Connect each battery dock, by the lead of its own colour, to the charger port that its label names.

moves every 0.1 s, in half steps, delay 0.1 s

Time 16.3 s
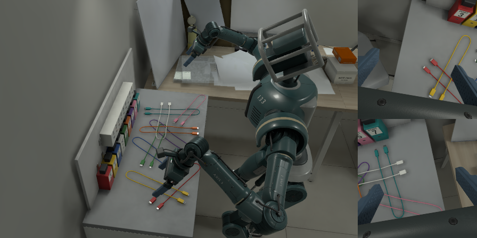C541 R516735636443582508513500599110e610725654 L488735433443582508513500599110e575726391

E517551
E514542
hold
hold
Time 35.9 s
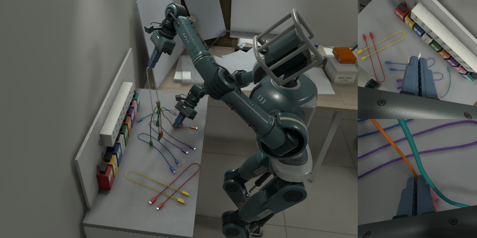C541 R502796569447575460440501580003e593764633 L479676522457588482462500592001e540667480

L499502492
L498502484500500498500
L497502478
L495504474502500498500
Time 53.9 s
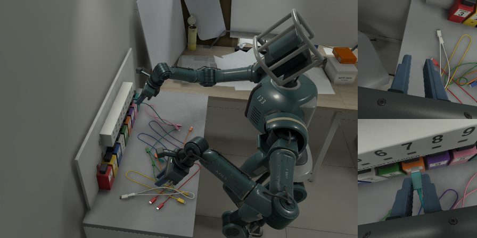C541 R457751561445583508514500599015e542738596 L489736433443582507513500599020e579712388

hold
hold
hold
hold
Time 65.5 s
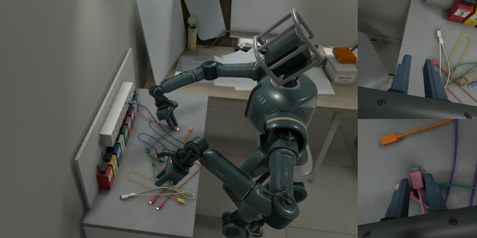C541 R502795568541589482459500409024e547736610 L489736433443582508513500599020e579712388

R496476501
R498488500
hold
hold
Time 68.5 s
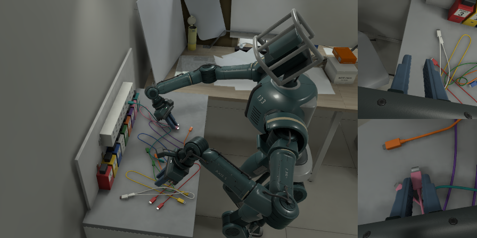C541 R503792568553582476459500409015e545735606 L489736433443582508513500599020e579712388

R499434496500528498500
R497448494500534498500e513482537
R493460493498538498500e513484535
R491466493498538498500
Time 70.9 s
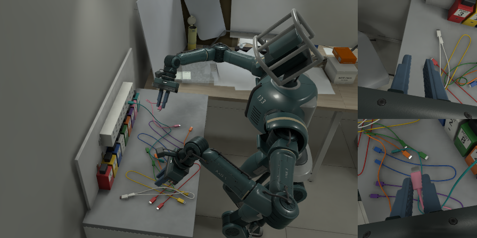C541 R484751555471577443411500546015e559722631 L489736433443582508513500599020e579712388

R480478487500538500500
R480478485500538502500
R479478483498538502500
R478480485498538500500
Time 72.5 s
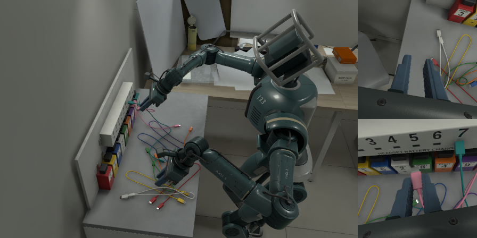C541 R462744541433574502503500600015e540711601 L489736433443582507513500599020e579713388

R456530500500518502500
R466522501
R482510502
R494504501
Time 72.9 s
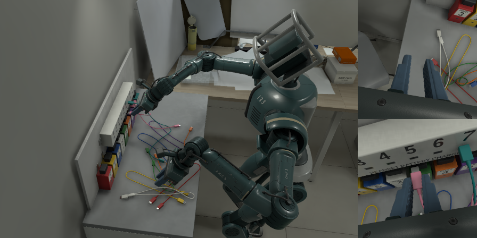C541 R454750541433574510514500599015e538714594 L489736433443582507513500599020e579713388

hold
hold
R492498501
R486496504500500498500
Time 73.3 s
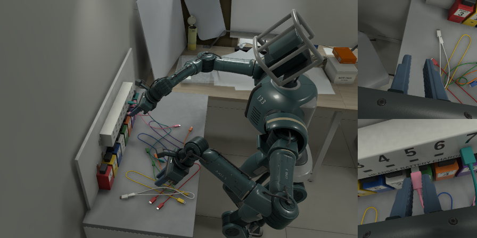C541 R453750542433574510514500599015e538714594 L489736433443582508513500599020e579713388

R486498504
R488502502
R490504501
R492504501
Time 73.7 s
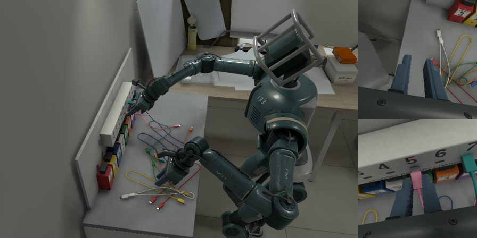C541 R450750542434574509514500599015e538714592 L489736433443582508513500599020e579713388

R490502501
R484502502
R480502503
R474502503
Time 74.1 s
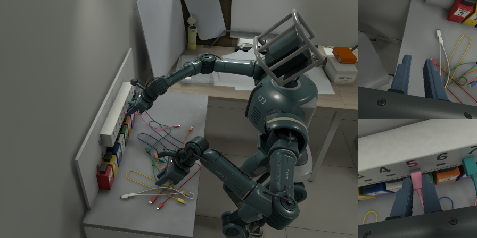C541 R449750542435575510514500599015e537714590 L489735433443582508513500599020e579713388

R471502506
R471502506
R473500506
hold
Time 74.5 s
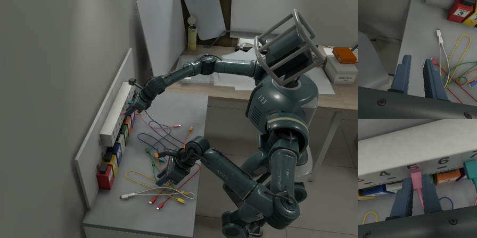C541 R448750542436576509514499599015e537714588 L489735433443582508513500599020e579713388

hold
hold
R486500504e499494504
R496500503
R498500502
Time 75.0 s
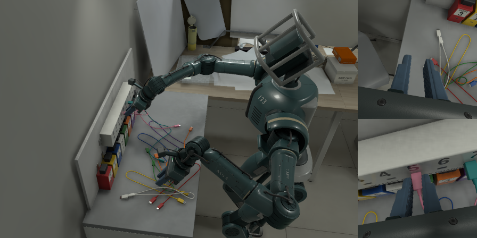C541 R448750542436576509514499599015e537714589 L489735433443582508513500599020e579713388

R498500500501502504510
R498500500500502502507
hold
hold
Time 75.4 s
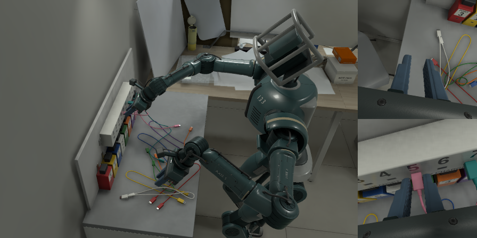C541 R447750542434574510515500599022e537713590 L489736433443582508513500599020e579713388

hold
hold
R510486499500500500509
R524470499500498500500
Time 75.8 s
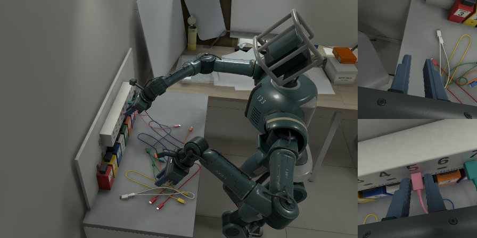C541 R448750542434574510515500599022e537713590 L489736433443582508513500599020e579713388

R544456500500492500500
R559458504500484500500
R558472510500474498500
R546488514500466498500
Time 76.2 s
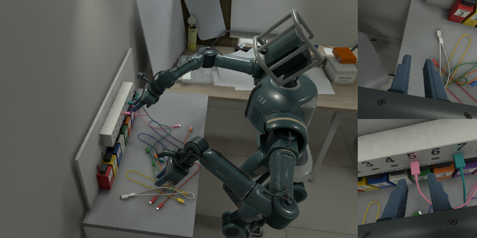C541 R459741543433574502503500600031e540710602 L489736433443582508513500599020e579713388

R536498515500462498500e527500567
R530502514500460498500
R526502515500462498500
R526504515502462498500
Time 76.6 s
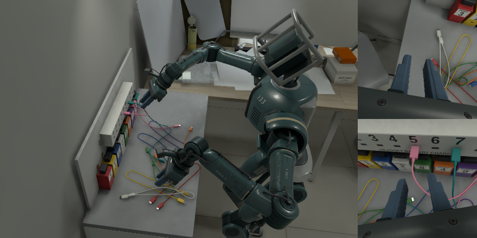C541 R466741546435575484475500597031e546711615 L489736433443582508513500599020e579713388

R526504517502462498500
R526506517500462498500
R524506517500462498500
R522506517502462498500
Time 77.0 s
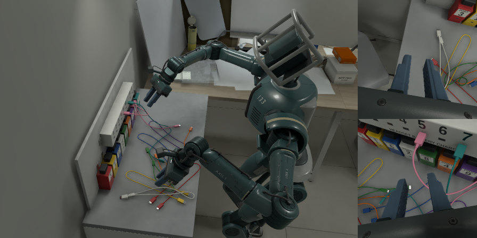C541 R471742550443575467449500586031e552714624 L489736433443582508513500599020e579713388

R522508517502462498500
R524510517500460498500
R524510517500460498500
R522510517502462500500
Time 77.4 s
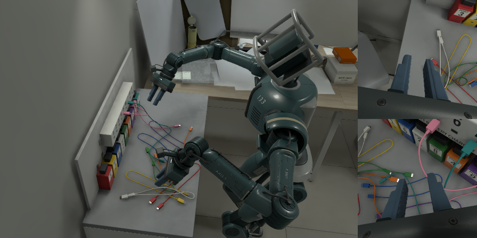C541 R476744553456576453427500568031e556718628 L489736433443582508513500599020e579713388

R522512517502462500500
R522514515502462498500
R520516515502462498500
R518518516502460500500e502510500
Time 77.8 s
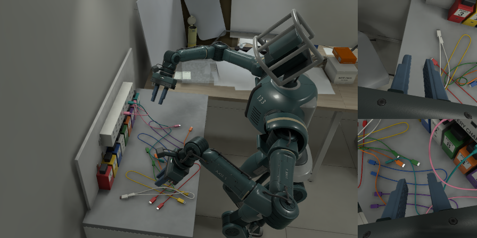C541 R480746556469577444413500549031e557720630 L489736433443582508513500599020e579713388

R518518516502460500500e500506498
R518520514502462500500
R516522514502462500500
R514522514502462500500
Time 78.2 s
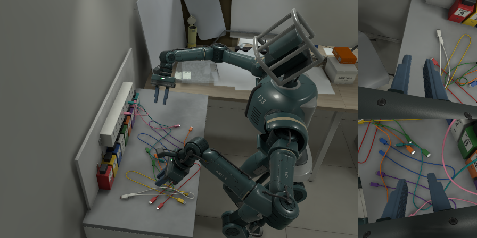C541 R485751560488578438402500518031e557723629 L489736433443582508513500599020e579712388

R516522514502462500500
R516522514502462500500
R516522514502462500500
R516522514502462500500
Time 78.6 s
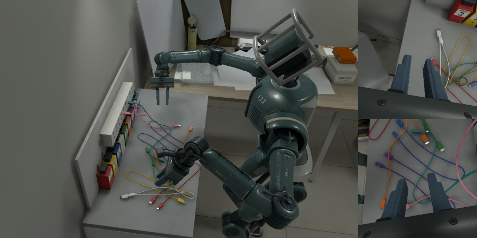C541 R488756563506579439400500490031e554725625 L489736433443582508513500599020e579712388

R516522514502462500500
R516522514502462500500
R516522512502462502500
R514522514500462502500
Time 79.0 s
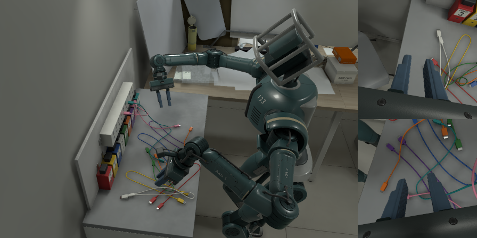C541 R492760566523579444407500463031e550726620 L489736433443582508513500599020e579712388

R514522514500462500500e485496476
R516524514502462500500e485496476
R516522514502462502500e483496476
R516522514502462502500
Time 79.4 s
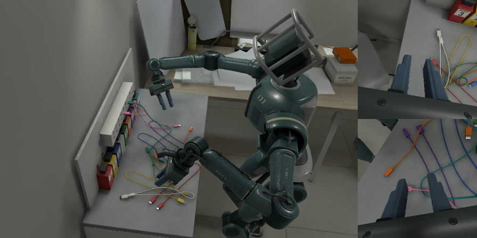C541 R495765569535580451419500441031e548726617 L489736433443582508513500599020e579712388

R516520514502462502500
R516520514502460502500
R516522514502462502500
R516522514500462500500
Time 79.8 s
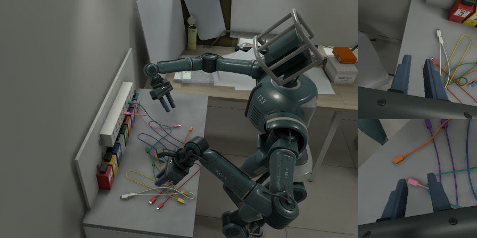C541 R498769572547581464439500420031e545726612 L489736433443582508513500599020e579712388

R516524514500462500500e492492485
R518526516500462502500e493488493
R521532519500462502500e500492500
R525546523500464502500e503504506
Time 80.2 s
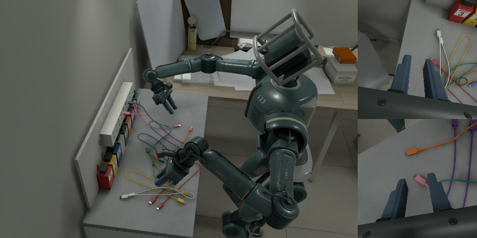C541 R502776575555581481467500406031e544725609 L489736433443582508513500599020e579712388

R518566516500476500500e502518498
R507580505500490500500
R498562484
R494532471
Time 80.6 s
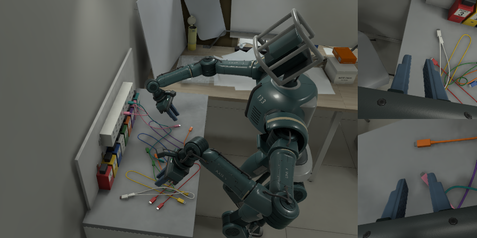C541 R505790576557581487478500402031e544730606 L489736433443582507513500599020e579712388

R495510476
hold
hold
R504512499500492500500
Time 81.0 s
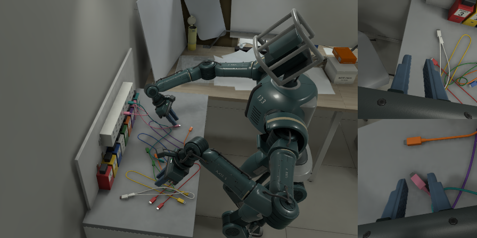C541 R504791573556582487478500402031e543731604 L489736433443582508513500599020e579712388

R508524499500486500500
R508530499500488500500
R502524500
R500514500
